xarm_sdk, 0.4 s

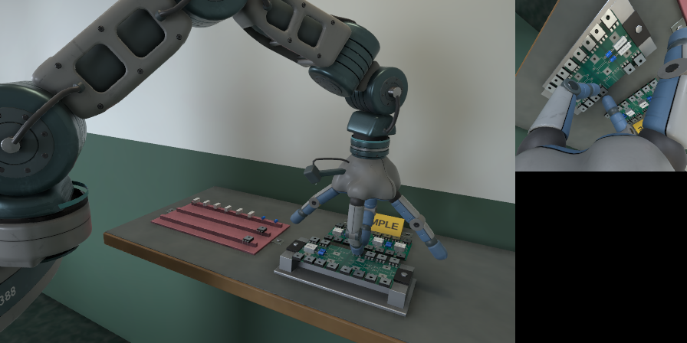R 676 141 60, 4 6 -100, 56 83 7, 12, tips 0 -16 157, 124 0 138, 0 16 157, -124 0 138. Base. Camera 455 -417 341, 6 96 -27, 100 -6 3
arm.set_servo_cartesian([675.5, 140.5, 59.7, 176.1, 0.0, 145.9])
arm.set_gripper_position(66)
arm.move_thumb(0.0, -15.7, 157.2)
arm.move_index(123.5, 0.0, 138.2)
arm.move_middle(0.0, 15.7, 157.2)
arm.move_ring(-123.5, 0.0, 138.2)
base.move(0.0, 0.0, 0.0)

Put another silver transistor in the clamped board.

arm.set_servo_cartesian([641.7, 169.7, 82.0, 176.1, 0.1, 145.9])
arm.set_gripper_position(137)
arm.move_thumb(0.0, -22.7, 157.2)
arm.move_index(123.9, 0.0, 137.9)
arm.move_middle(0.0, 22.7, 157.3)
arm.move_ring(-123.9, 0.0, 137.9)
base.move(0.3, 0.0, 0.0)
